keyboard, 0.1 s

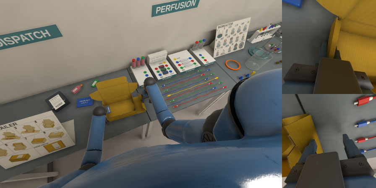R 57 844 458, 0 100 0, 96 0 30, 74. L -279 866 369, -14 89 42, 95 0 33, 14. Base. Camera 1668, 0 86 52, 100 0 0

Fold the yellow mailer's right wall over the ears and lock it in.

R> d1 f1 L> x9
